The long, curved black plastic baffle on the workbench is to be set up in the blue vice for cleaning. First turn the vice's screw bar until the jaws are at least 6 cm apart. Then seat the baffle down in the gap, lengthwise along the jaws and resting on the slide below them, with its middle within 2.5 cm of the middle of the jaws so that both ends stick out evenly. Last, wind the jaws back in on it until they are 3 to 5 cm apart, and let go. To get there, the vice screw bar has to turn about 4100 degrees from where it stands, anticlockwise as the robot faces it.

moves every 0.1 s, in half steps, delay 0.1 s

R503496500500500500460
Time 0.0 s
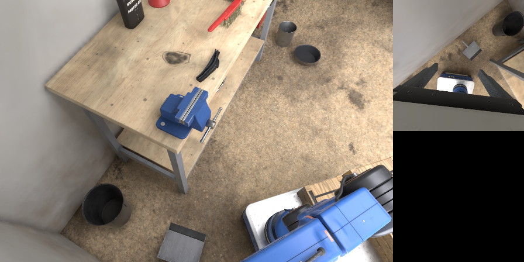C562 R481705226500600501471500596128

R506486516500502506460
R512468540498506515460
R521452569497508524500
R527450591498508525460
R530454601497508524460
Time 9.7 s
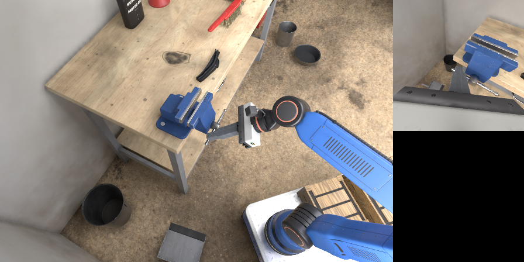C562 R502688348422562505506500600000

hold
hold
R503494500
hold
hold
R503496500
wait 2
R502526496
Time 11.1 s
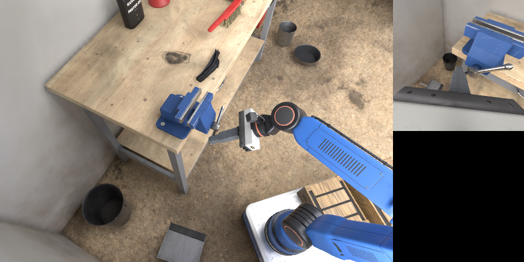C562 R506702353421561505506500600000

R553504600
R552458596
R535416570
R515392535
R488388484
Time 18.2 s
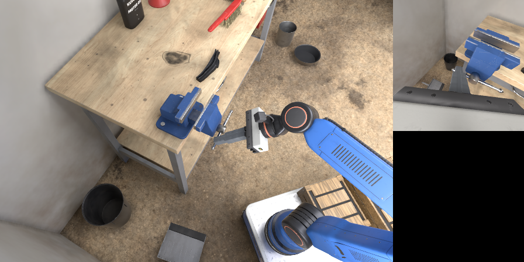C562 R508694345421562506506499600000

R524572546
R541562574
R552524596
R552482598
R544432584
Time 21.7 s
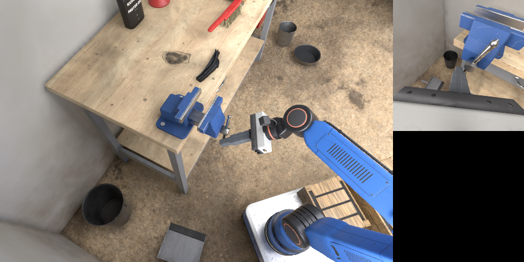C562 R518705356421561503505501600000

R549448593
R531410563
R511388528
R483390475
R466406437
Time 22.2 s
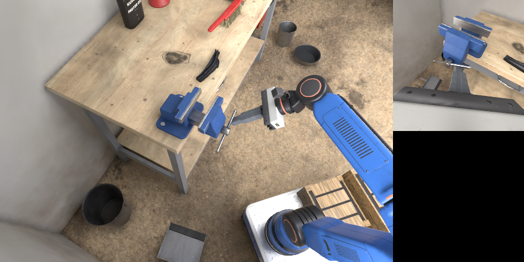C562 R521685362422563504506500600000

R454448408
R454492399
R468510424
R485504462
hold
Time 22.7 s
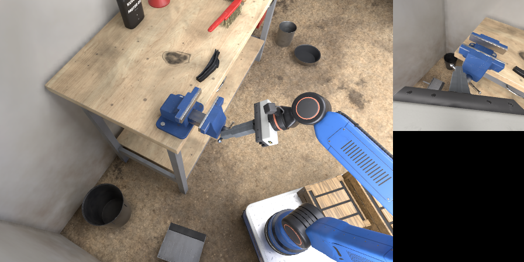C562 R513683346422562505506500600000

hold
hold
hold
hold
R503496503
hold
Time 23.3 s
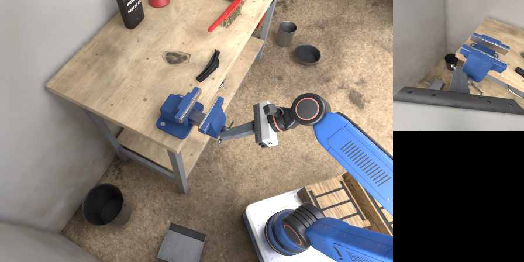C562 R513683346421562505506500600000

R503496503
hold
hold
R495526486
R489556475
R492576478
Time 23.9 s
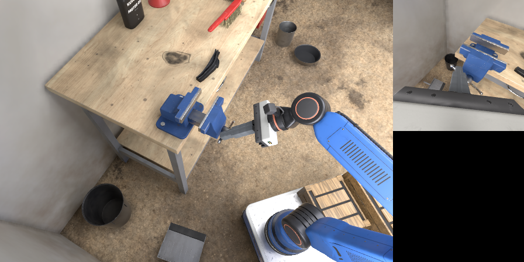C562 R513685345421561505506500600000

R499578496
R513578521
R527576549
R540554576
R549522595
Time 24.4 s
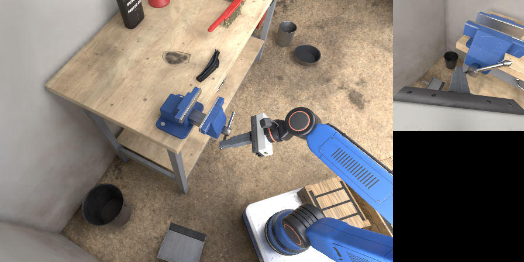C562 R517704351421561504505500600000

R551472594
R544434584
R522402550
R501386507
R476396457
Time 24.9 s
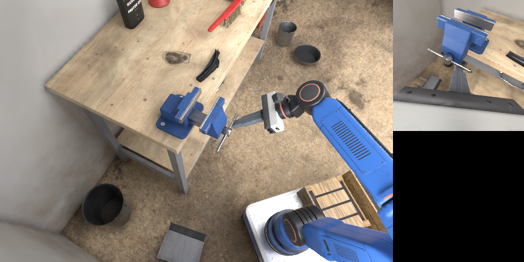C562 R525692365422562503505501600000

R461418422
R451468402
R455514401
R467546420
R479562449
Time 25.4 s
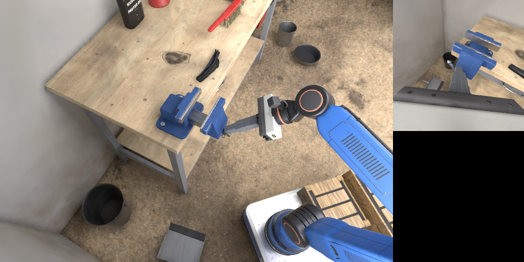C562 R515684347422563506507499600000

R490572480
R500578500
R515578529
R530572556
R544544584
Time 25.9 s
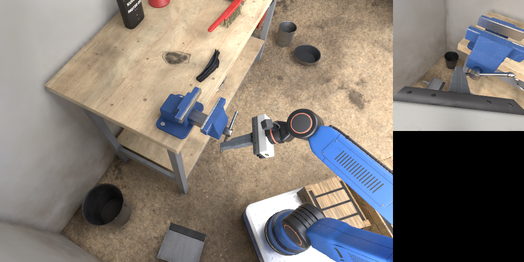C562 R516701346421561505506500600000

R553508600
R551458594
R539418578
R512394532
R489386488
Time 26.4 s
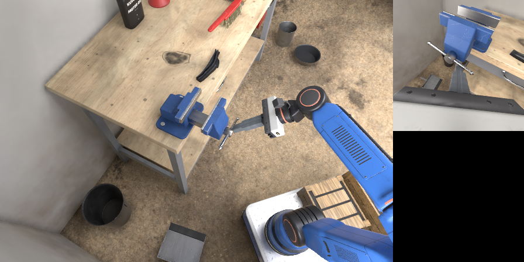C562 R526695364421562503504501600000

R468406443
R456432414
R454486402
R459526405
R470556433
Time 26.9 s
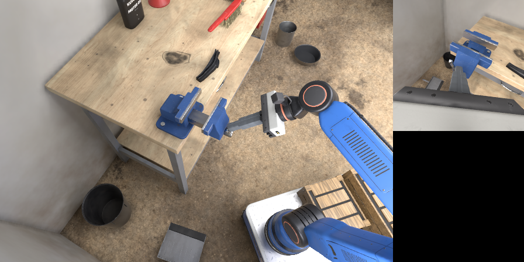C562 R517684347422562505506499600000

R483566462
R494574487
R504578507
R521574540
R538564571
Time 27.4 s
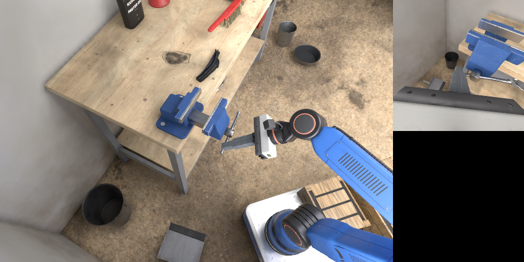C562 R516699344421561505506499600000

R549530593
R553490600
R547440587
R534410566
R531422532
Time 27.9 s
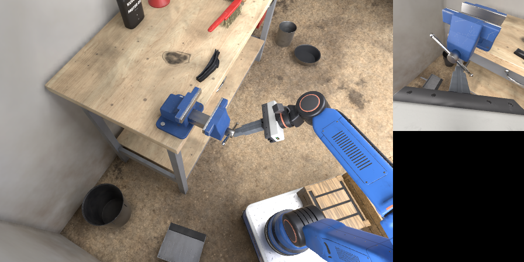C562 R527698362421561503504501600000

R538452504
R542466487
R536456487
R525436492
R512424495
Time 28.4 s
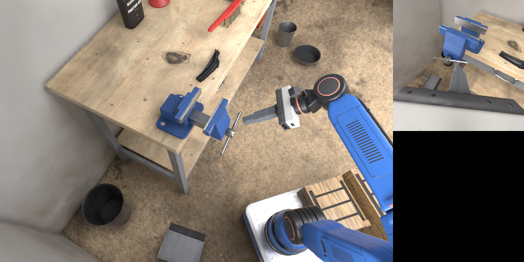C562 R536683363421561505506500600000

R503444497
R502474499
hold
hold
hold
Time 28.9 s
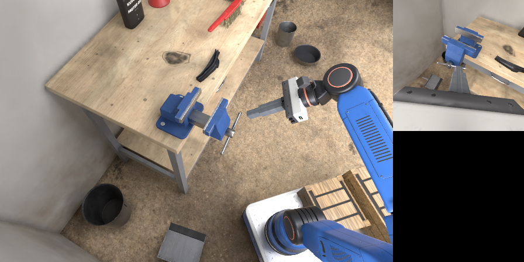C562 R536676363421562504506500600000

hold
R502496499
hold
hold
R502498499
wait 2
R496478514505490490540
R488458529510478481540
R477448550513472475540
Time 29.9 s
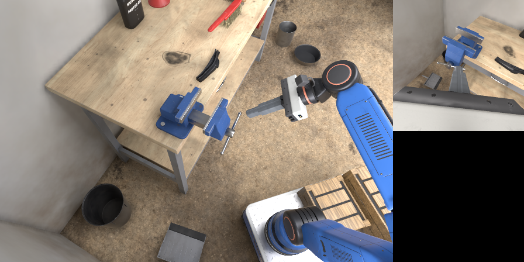C562 R534672366427568500496496600000

R472450559513472475540
R467456569511472477540
R465462573511472477522
R464470577513472478500
R462478578513472478500
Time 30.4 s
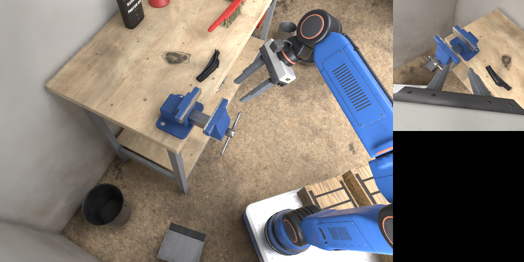C562 R526663382443582493473489596062

R462488581511472477500
R461498582511472477500
R463506583513472478500
R463516583513472478500
R463524583513472478500
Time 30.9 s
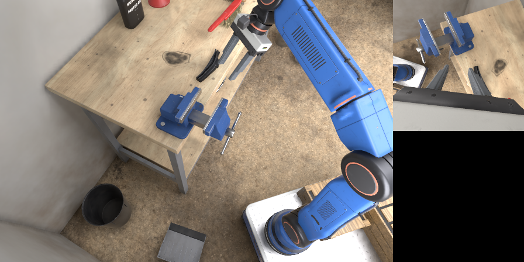C562 R515665406465593490446489583062

R463534583513474475500
R464544580513474475500
R465554578513472475500
R470564575514472477500
R473568566514474477500
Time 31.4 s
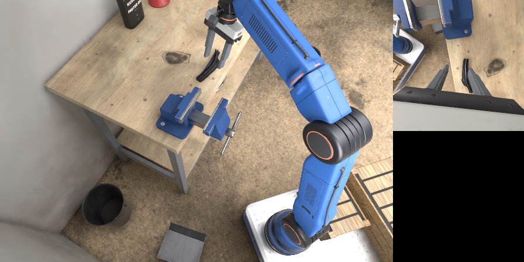C562 R506679426488599495425495566062

R480568553513476478500
R486564539510478481500
R497540521508486488500
hold
hold
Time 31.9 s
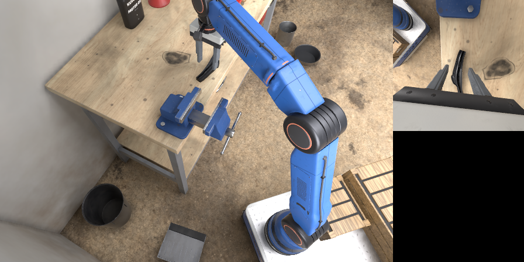C562 R503690433500600500417500556062

R502496499500500500500
hold
R502496499
R503508500
R503534503500498500500
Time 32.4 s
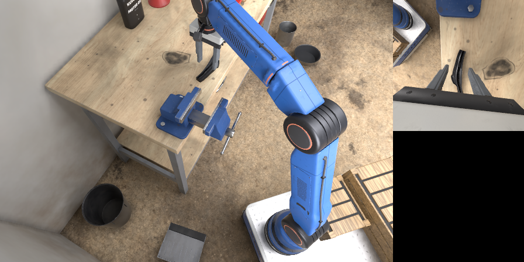C562 R503692433500600500417500556062

R503552503
R501550502
R503538500501500502500
R503526500
R503514497
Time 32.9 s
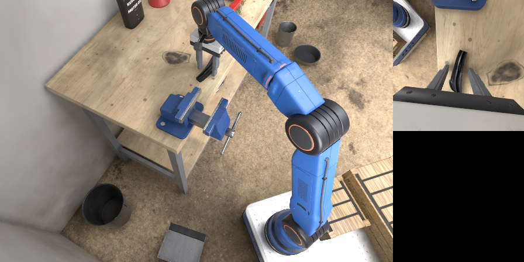C562 R503702433500600500417500555062

R502504499
hold
hold
R502500499500500500460
R502500499500500500460
R502500499501500502460
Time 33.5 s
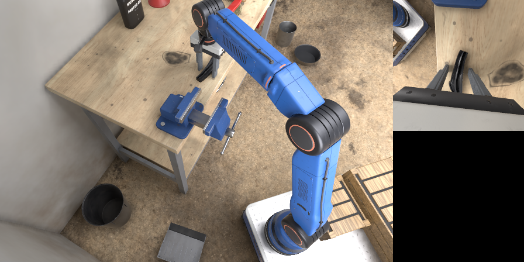C562 R503703433501600500417501555062

hold
R500498500501500502503
hold
hold
hold
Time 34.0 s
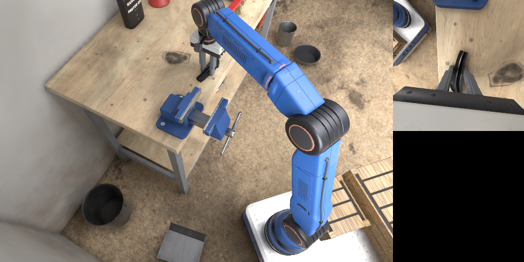C562 R504703433501600499416501555047

hold
R503494500500500500460
R503496500500500500460
R502496499500500500460
hold
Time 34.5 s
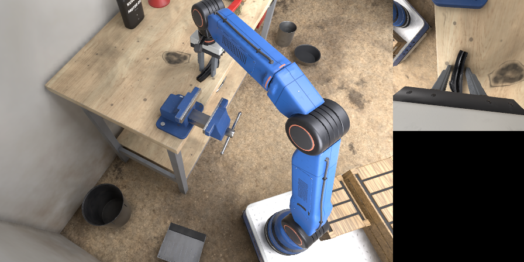C562 R504703433501600500416501555035

hold
R503496500500500500490
R503496500500500500490
R503496500500500500490
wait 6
R503494497
hold
hold
hold
R503480497
R502462496
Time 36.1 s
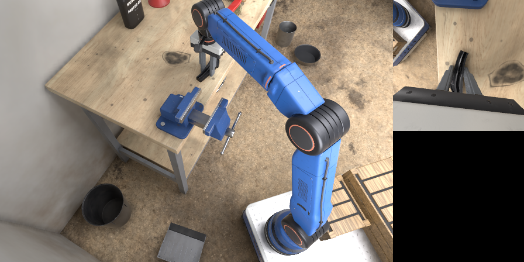C562 R504703433501600499416501555034

R501440492
R500426484
R498410467501498502500
R496400450
R494400436500496500500
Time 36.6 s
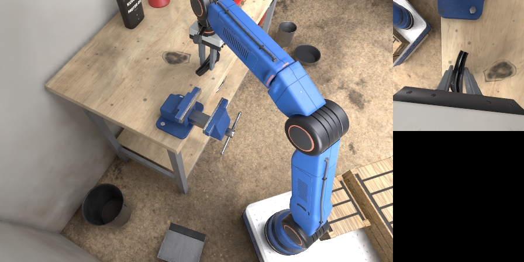C562 R503686428501600500416500554034

R494408426
R491418417498498501500
R490424410498498501500
R489432403498496501500
R490442397
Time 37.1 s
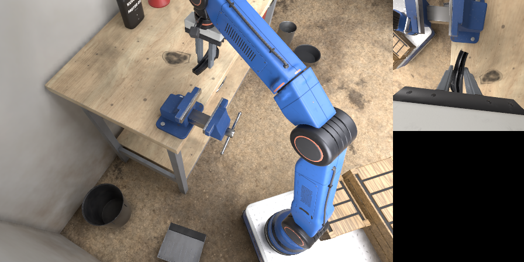C562 R500666409500600500415500553034

R489454393500496500500
R489464390500496500500
R488478386498496501500
R488492386
R487512389498496501500
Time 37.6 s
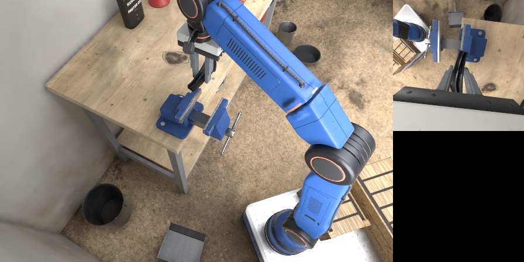C562 R496657382500600501413500550034

R488528396
R491544417498496501500
R494550441
R498536470498498501500
hold
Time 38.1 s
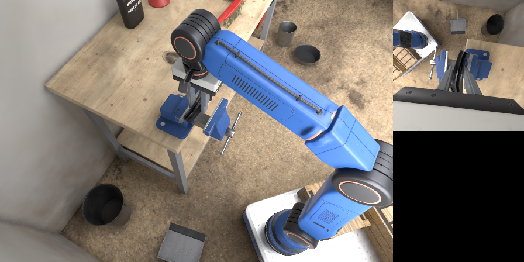C562 R493668361500600500412500547034

hold
hold
R502516499
R502534499
R502546499
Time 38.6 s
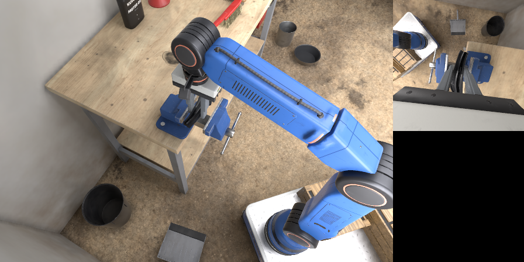C562 R493672360500600500412500547034

R503546500
R503548500
R502544499
R502536499
R502526499
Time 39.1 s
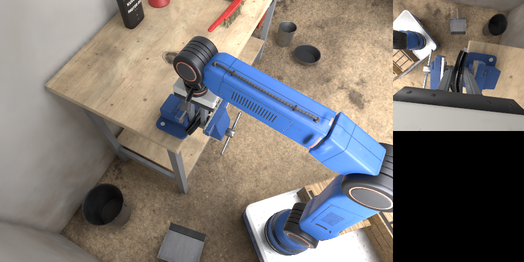C562 R493683360500600500412500547034

R504518499
R502512499
hold
R502500499
hold
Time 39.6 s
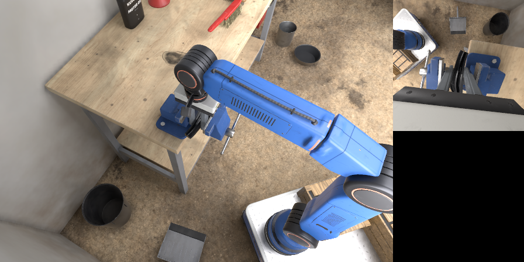C562 R493687360500600500412500547033

hold
R502502499500500500510
R502502499500500500506
hold
hold
hold
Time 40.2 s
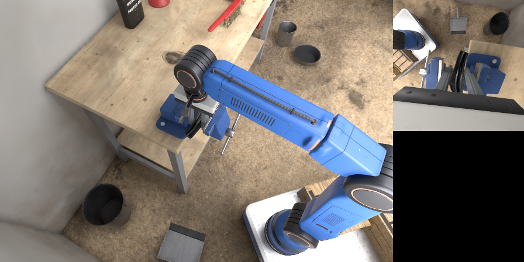C562 R493687360500600500412500547040

hold
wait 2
R502476499
R502450499
R504418499
R506404498500502503500
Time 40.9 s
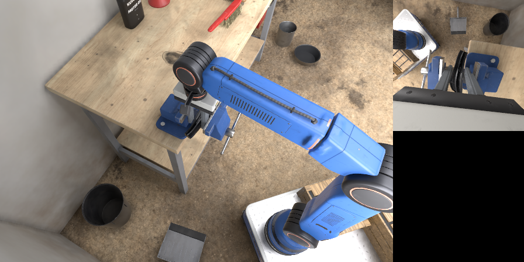C562 R493679361500600500412500547039

R510414494495512510500
R515434490490522519500
R525452489486528523500
R532462485487530525500
R536472484486530523500
